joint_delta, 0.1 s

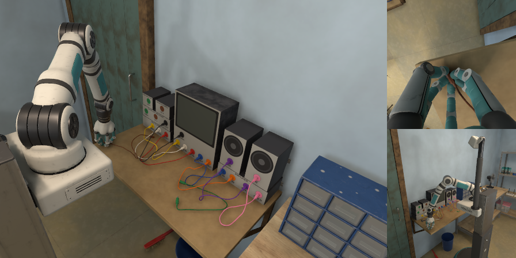R joints -48 61 93 18 22 101, 406 435 16, -4 13 -99, 36 -92 -13, 20, tips 0 -22 146, 9 -3 146, 9 11 145, -11 13 145, -13 -4 146. Torso joints 894. Base. Camera -96 -623 853, 63 55 -55, 69 -72 7

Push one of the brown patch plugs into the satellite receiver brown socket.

R496495504487503522485t500520488i475508480m484482484r515480483l527508479 B500500500
